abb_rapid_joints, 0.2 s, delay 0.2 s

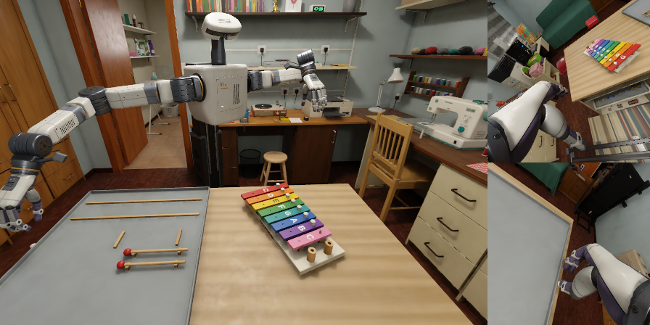R joints 97 122 -107 77 83 -42 10, 201 -827 102, 1 0 -100, 63 -78 0, 22, tips 15 28 124, 24 65 125, 7 65 125, -10 41 66, -22 39 59. L joints 98 68 -75 129 -94 75 -144, 450 201 309, 0 0 -100, -88 48 0, 96, tips 15 12 123, 21 -106 124, 4 -106 125, -13 -107 122, -28 -104 102. Torso joints 707. Base. Camera 974 -717 533, -65 62 -45, 69 72 -1
T_ROB_R: MoveAbsJ [97.3,121.7,-107.3,77.2,82.6,-41.6,10.4], vmax, fine, tool0;
T_ROB_R: g_MoveTo 22.4;
T_ROB_R: Set_thumb [15.1,28.1,124.1];
T_ROB_R: Set_index [23.8,65.5,125.0];
T_ROB_R: Set_middle [6.6,65.5,125.2];
T_ROB_R: Set_ring [-9.5,40.6,66.3];
T_ROB_R: Set_little [-21.6,38.9,59.4];
T_ROB_L: MoveAbsJ [98.3,67.6,-75.1,129.2,-94.3,74.9,-144.3], vmax, fine, tool0;
T_ROB_L: g_MoveTo 96.0;
T_ROB_L: Set_thumb [15.1,12.0,123.1];
T_ROB_L: Set_index [21.1,-105.6,124.2];
T_ROB_L: Set_middle [4.0,-106.2,125.3];
T_ROB_L: Set_ring [-12.5,-106.9,121.5];
T_ROB_L: Set_little [-28.2,-104.4,102.2];
Set_torso [707.3];
Set_base [0.0,0.0,0.0];

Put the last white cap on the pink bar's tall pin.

T_ROB_R: MoveAbsJ [106.3,119.5,-120.1,66.0,88.3,-35.1,1.2], vmax, fine, tool0;
T_ROB_R: g_MoveTo 22.5;
T_ROB_R: Set_thumb [14.9,28.8,124.3];
T_ROB_R: Set_index [24.3,65.6,125.6];
T_ROB_R: Set_middle [6.3,65.2,125.4];
T_ROB_R: Set_ring [-9.5,40.6,66.5];
T_ROB_R: Set_little [-21.4,38.8,59.4];
T_ROB_L: MoveAbsJ [98.2,67.7,-75.2,129.2,-94.4,74.7,-144.3], vmax, fine, tool0;
Set_torso [708.2];
Set_base [-0.1,-0.1,0.0];
